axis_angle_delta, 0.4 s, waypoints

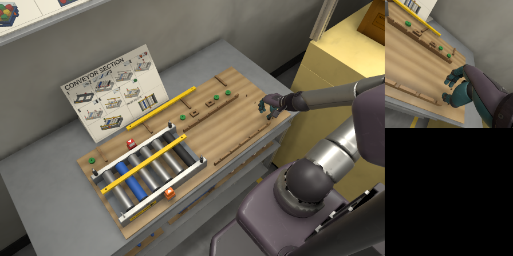R 417 -303 102, 6 0 -100, 100 -7 6, 21, tips 15 29 124, 24 65 125, 6 65 125, -10 40 66, -21 40 59. Base. Camera 8 420 1130, 44 -33 -83, -61 -79 -1

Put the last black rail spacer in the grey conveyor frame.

position: 0.0 -5.0 -3.5; rotation: -0.05 0.02 -1.00 10.3; gripper: 2.2; thumb: 0.0 -0.1 0.0; index: 0.0 0.0 0.0; middle: 0.0 0.0 0.0; ring: 0.0 0.1 -0.1; little: 0.0 0.0 -0.1
base: 0.0 0.0 0.0
